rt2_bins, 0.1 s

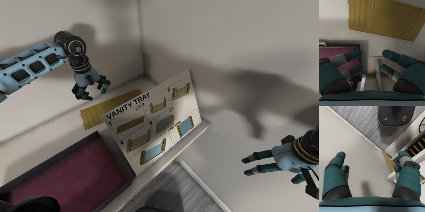R 315 -300 172, 0 0 -100, 0 100 0, 112, tips 19 -66 131, 19 66 131, -19 66 131, -19 -66 131. L 499 354 208, 3 0 -100, 78 -63 2, 37, tips 19 27 111, 19 -27 112, -19 -27 112, -19 27 112. Base. Head 10 49. Camera 130 13 619, 65 11 -75, 17 -99 0

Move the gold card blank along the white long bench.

0 128 128 128 128 128 128 0 128 128 128 128 128 128 128 128 128 128 128 128 128 129 123 129 125 143 186 128 129 128 128 128 128 128 128 128 128 128 128 128 128 128 128 128
